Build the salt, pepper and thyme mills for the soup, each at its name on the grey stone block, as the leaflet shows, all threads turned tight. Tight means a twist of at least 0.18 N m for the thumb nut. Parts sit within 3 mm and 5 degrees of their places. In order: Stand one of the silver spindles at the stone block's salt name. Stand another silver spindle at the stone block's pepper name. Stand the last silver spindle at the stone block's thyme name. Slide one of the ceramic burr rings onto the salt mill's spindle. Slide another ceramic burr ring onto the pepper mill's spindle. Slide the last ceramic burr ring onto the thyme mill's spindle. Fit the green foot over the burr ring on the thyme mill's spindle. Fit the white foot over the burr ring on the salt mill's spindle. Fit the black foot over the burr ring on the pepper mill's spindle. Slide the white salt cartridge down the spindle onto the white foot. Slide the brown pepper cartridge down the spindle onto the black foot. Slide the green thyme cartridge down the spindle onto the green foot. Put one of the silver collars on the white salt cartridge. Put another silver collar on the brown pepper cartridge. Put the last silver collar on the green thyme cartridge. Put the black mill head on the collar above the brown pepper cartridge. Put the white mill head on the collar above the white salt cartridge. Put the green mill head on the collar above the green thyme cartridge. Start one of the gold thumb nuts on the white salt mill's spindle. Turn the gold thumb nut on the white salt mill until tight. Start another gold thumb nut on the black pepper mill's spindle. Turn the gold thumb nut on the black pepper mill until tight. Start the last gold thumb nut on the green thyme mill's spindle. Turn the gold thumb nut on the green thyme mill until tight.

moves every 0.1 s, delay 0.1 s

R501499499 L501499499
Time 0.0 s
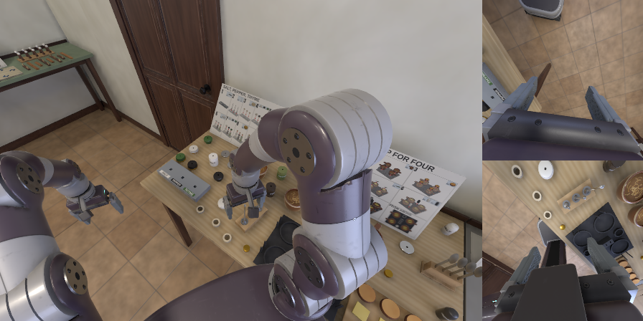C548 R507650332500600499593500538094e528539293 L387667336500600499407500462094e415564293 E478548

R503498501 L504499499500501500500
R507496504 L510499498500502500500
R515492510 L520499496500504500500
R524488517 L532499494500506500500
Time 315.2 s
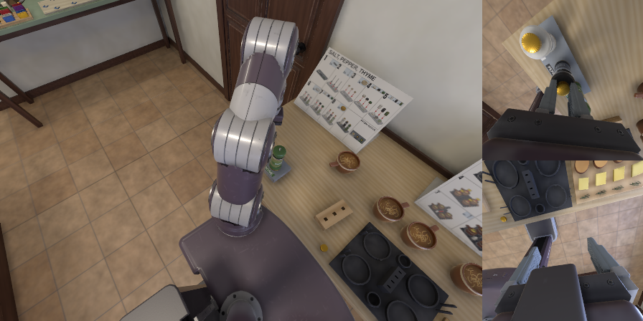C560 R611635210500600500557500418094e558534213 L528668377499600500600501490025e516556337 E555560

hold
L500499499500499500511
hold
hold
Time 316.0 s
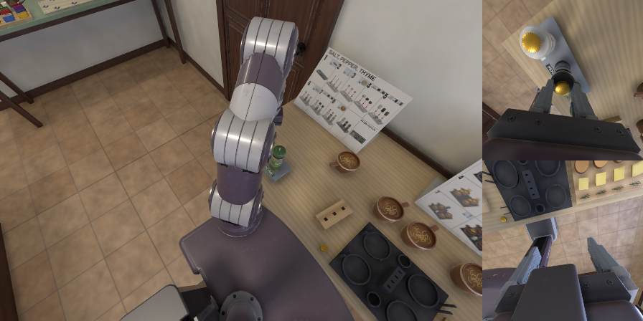C560 R611635210500600500557500418094e558534213 L528668377500600500600500496036e516555337 E555560

L500499499500446500500
L500499500500444500500
L500499500500443499500
L499499499500443499500
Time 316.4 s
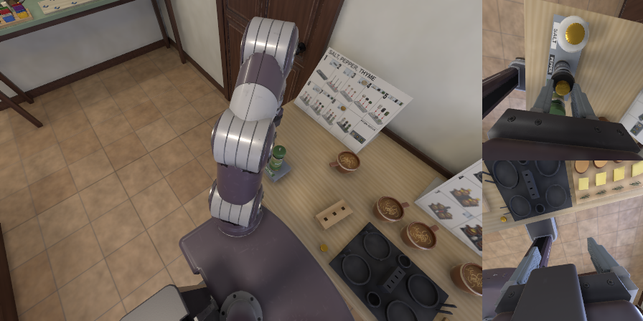C560 R611635210500600500557500418094e558534213 L529668377500600500573500568036e516555337 E555560

L499499499500444499500
L500499499500444500500
L500499499499444500500
L500499499499444499500
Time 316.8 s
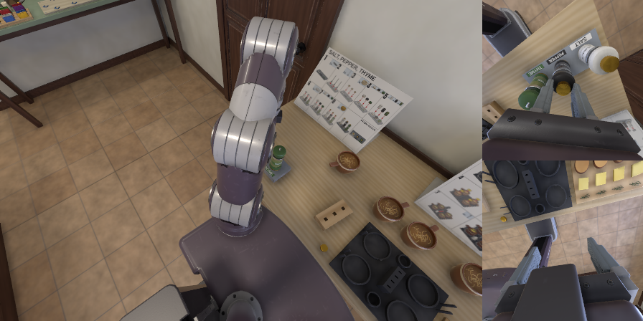C560 R611635210500600500557500418094e558534213 L529668377500600501499499600036e516555337 E555560

L500500500500443499500
L500500499500443499500
L499499499500444499500
L499499499500444499500
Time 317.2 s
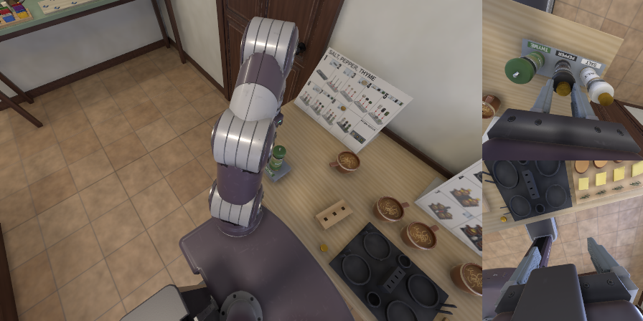C560 R611635210500600500557500418094e558534213 L529668377500600501425500567036e516555337 E555560

L500499500499443499500
L500499499499443499500
L500499499500444500500
L500499499500444500500
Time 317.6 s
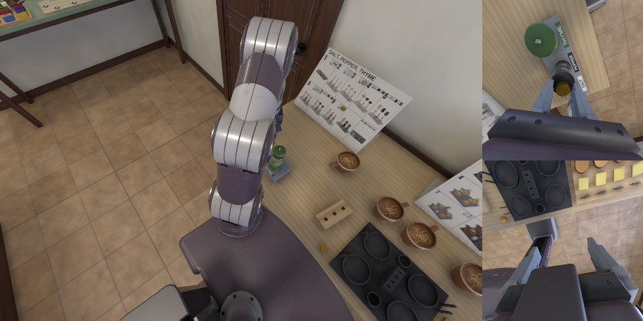C560 R611635210500600500557500418094e558534213 L528668377500600500401500489036e515555337 E555560

L500499500500444499500
L499499500500444499500
L499500499500443499500
L500500499500443499500
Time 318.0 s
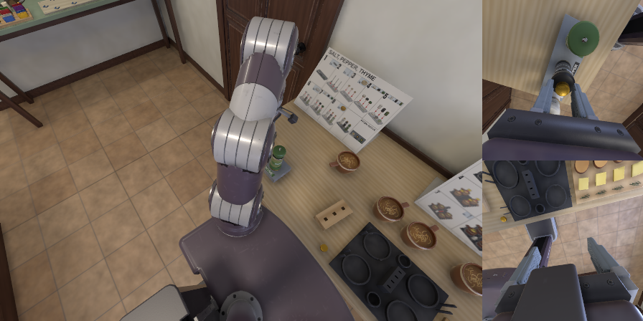C560 R611635210500600500557500418094e558534213 L528668377500600500441500420036e516555337 E555560

L500499499500444499500
L500499499500444499500
L500499499500444499500
L500499499500444500500
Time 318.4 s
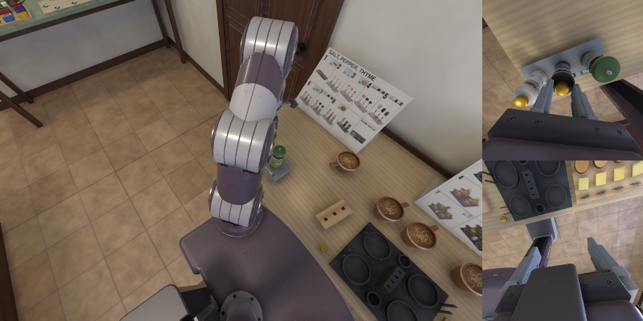C560 R611635210500600500557500418094e558534213 L528668377500600500520500402036e515555337 E555560

L500499499500443500500
L500499500500447499500
L499499500500467499500
L499499499500488500500
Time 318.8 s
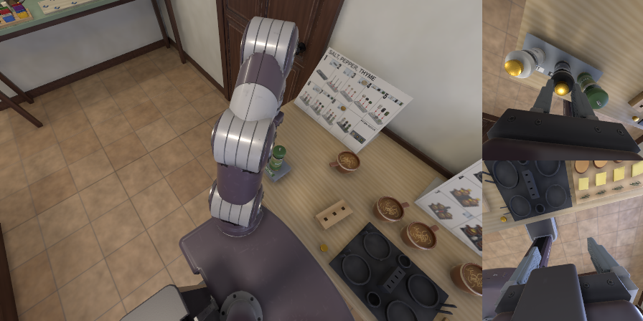C560 R611635210500600500557500418094e558534213 L528668377500600501583500444036e516555337 E555560

hold
L500499499500500500476
hold
hold
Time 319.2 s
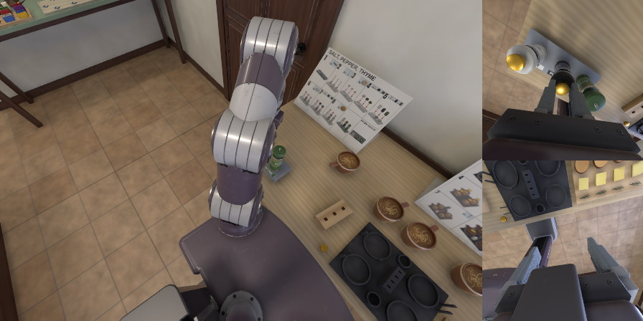C560 R611635210500600500557500418094e558534213 L528668377500600500585500448025e516555337 E555560

hold
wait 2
L500500499500523500500
L500500499500547501500
L500500499501556501500
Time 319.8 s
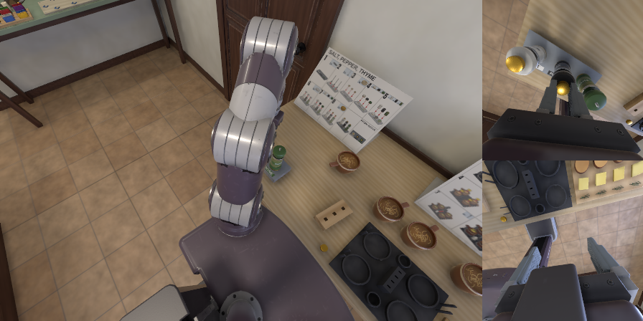C560 R611635210500600500557500418094e558534213 L528668377500600500578500438024e515555337 E555560

L500500500501556500500
L499500500500556500500
L499500500500556501500
L500500500501557501500
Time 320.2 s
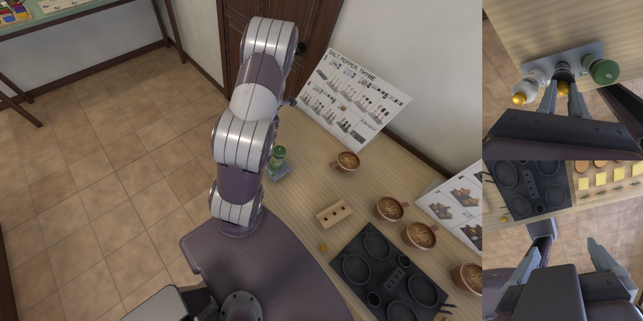C560 R611635210500600500557500418094e558534213 L528668377500600500507500400024e515555338 E555560

L500500499501557501500
L500500499501557500500
L500500500501556500500
L500500500501556500500
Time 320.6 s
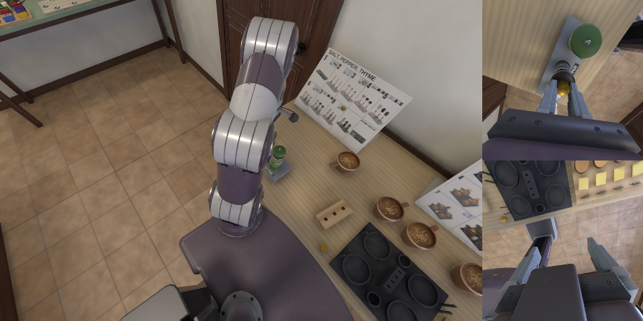C560 R611635210500600500557500418094e558534213 L528668377500600500430500428024e516555338 E555560

L500500500501557500500
L500500500500557500500
L500500500500556500500
L500500499501556500500
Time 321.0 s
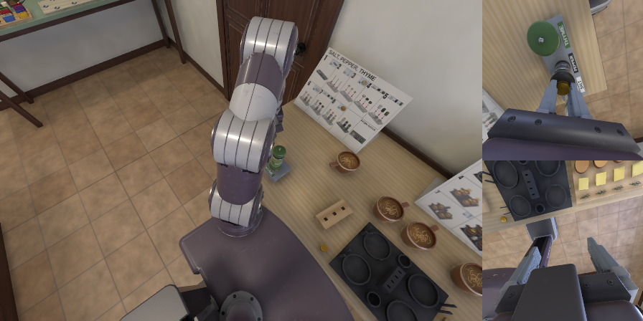C560 R611635210500600500557500418094e558534213 L528668377500600500400500503024e516555338 E555560

L500500499501556500500
L500500499501557501500
L500500499500557501500
L500500500500556501500
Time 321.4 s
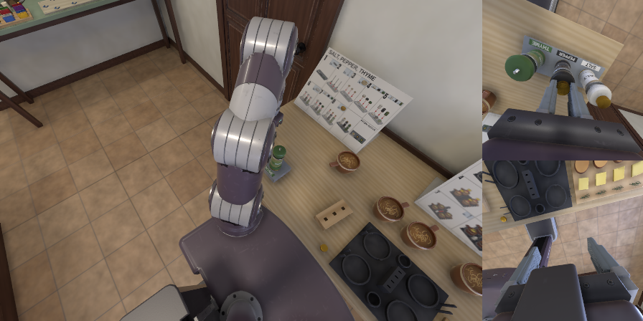C560 R611635210500600500557500418094e558534213 L528668377500600500435500576024e515555338 E555560

L500500500500556501500
L500500499501557500500
L500500499501557500500
L499500499501556500500
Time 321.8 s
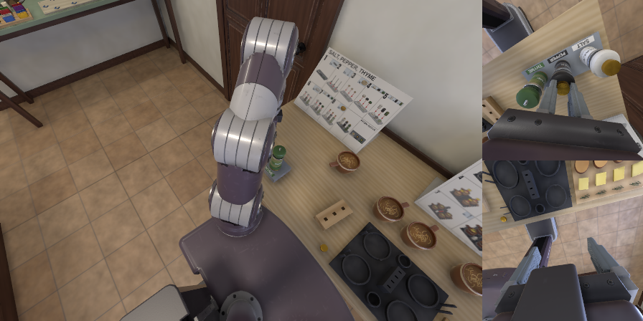C560 R611635210500600500557500418094e558534213 L529668377500600500512500599024e516556338 E555560

L500500500501556500500
L500500500501556500500
L500500500501557501500
L500500500501557500500
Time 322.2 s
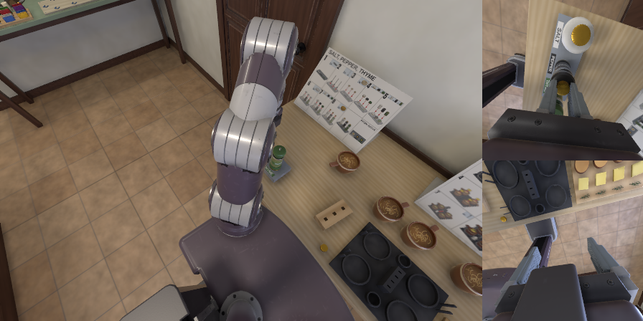C560 R611635210500600500557500418094e558534213 L528668377500600500582500558024e516556338 E555560

L500500500501553500500
L500500500501533500500
L500499500500512500500
L500499500500502499500
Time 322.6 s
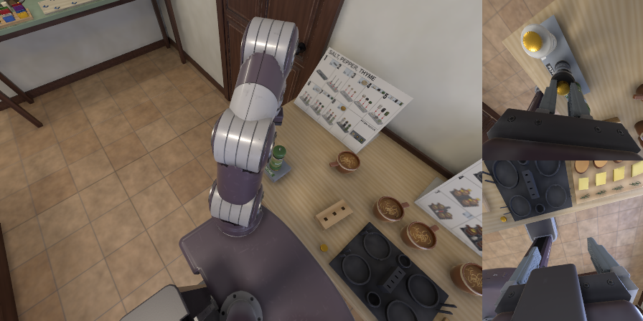C560 R611635210500600500557500418094e558534213 L528668377499600500600501492024e516556338 E555560

hold
hold
L500499499500500500512
hold
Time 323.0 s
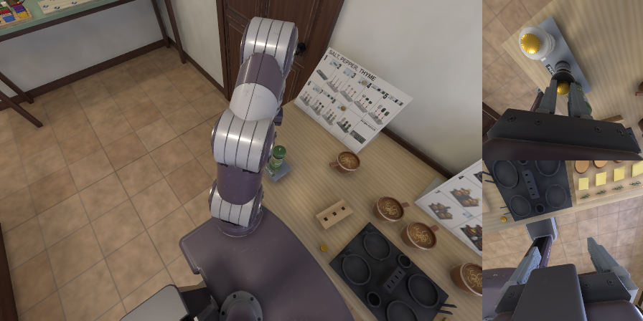C560 R611635210500600500557500418094e558534213 L528668377500600500599500490024e516556338 E555560

hold
hold
hold
hold
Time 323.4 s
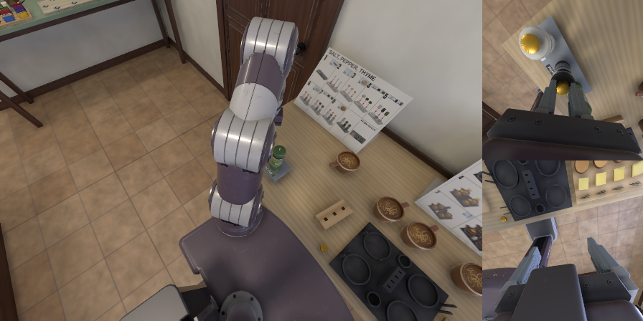C560 R611635210500600500557500418094e558534213 L528668377500600500599500490037e516556338 E555560

L500500499500496500500
L500500499500477499500
L500499499500457499500
L500499499500446500500
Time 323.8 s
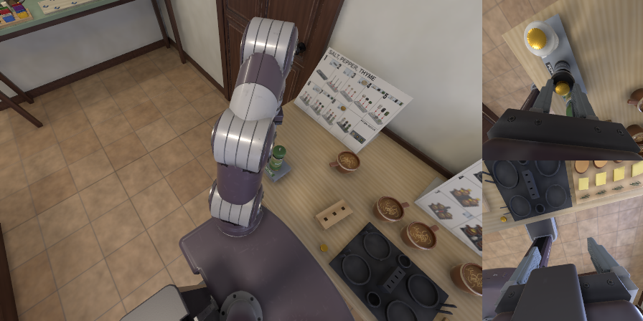C560 R611635210500600500557500418094e558534213 L528668377500600500599500512036e516556338 E555560

L500499500500444500500
L500499500500444499500
L499499499500444499500
L499499499500445500500
